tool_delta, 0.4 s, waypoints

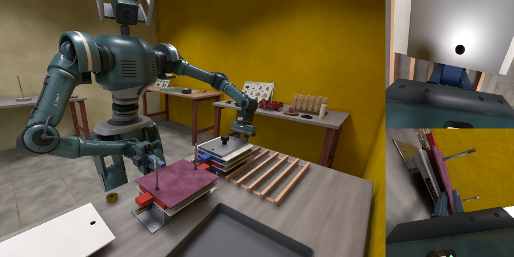R -100 325 564, 72 1 -69, -1 -100 -3, 14. L 223 367 819, -19 96 -19, -70 0 71, 32. Base. Camera 406, 0 31 95, 100 -2 0

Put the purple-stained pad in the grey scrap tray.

R500500505500500500500 L500499502500500499468
